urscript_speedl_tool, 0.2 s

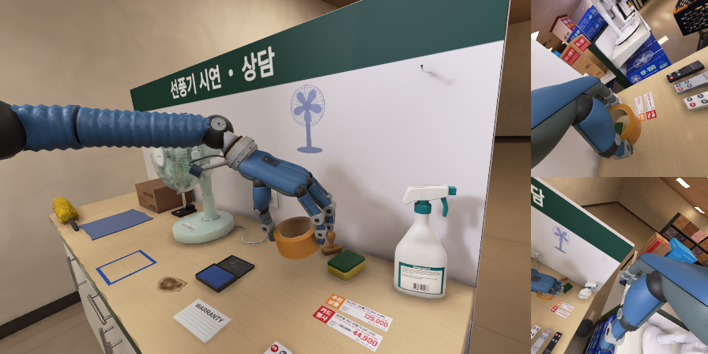R 219 -273 267, 0 100 0, 69 0 72, 154, tips 26 -17 196, 37 167 199, 7 168 200, -22 168 194. L 46 288 578, 18 98 11, -91 12 40, 97, tips 26 -14 198, 37 -136 200, 7 -138 200, -22 -132 194. Camera 452, -2 24 97, 100 9 0

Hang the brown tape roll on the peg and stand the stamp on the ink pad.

speedl(in_tool([0.003, 0.000, 0.001, 0.00, 0.00, 0.00]), a=5) # right
rq_move(0) # right
set_thumb([0.000, 0.000, 0.000]) # right
set_index([0.000, 0.000, 0.000]) # right
set_middle([0.000, 0.000, 0.000]) # right
set_ring([0.000, 0.000, 0.000]) # right
speedl(in_tool([-0.034, -0.110, -0.146, 0.40, -0.50, -0.26]), a=5) # left
rq_move(118) # left
set_thumb([0.000, 0.000, 0.000]) # left
set_index([0.000, 0.000, 0.000]) # left
set_middle([0.000, 0.000, 0.000]) # left
set_ring([0.000, 0.000, 0.000]) # left
